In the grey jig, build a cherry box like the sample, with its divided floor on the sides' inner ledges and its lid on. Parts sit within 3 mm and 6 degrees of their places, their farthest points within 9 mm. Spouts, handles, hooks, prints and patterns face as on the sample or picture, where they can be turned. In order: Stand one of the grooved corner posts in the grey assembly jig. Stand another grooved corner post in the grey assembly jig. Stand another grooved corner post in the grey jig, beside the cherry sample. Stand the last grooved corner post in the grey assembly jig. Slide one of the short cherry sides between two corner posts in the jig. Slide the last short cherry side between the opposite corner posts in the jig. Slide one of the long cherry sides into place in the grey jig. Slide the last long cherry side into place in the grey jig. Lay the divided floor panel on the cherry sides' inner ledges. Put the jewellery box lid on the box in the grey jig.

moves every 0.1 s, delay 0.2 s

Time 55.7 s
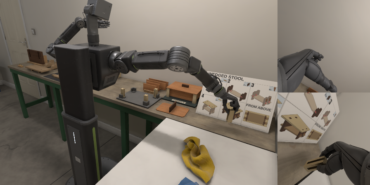C523 R626618472516594468599483501018t513522604i520552606m505552605r492535548l482534543e541541451 L435511634598509480480499402081t513510603i518411604m503411605r489410602l476412586e336560606

R460493529497482500500
R452493535497479500500
R447494539496476500500
R445495542496475499500
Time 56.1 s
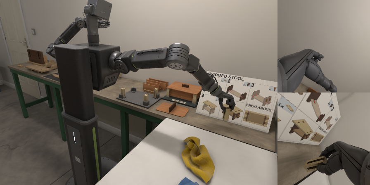C523 R619617478520593468598483513018t513521604i520552606m505552605r492536547l482535543e538535449 L435511634598509480480499402081t513510603i518411604m503411605r489410602l476412586e336560606

R445497543495474499500
R446498544495473498500
R447499543496473498500
R447500543496473498500
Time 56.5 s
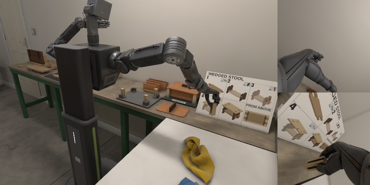C523 R603615491529591470591483539018t514521604i520552606m505552605r492536547l482535543e535531447 L435511634598509480480499402081t513510603i518411604m503411605r489410602l476412586e336560606

R448500543497473498500
R449501543497473498500
R450501543498473498500
R451502542498473498500
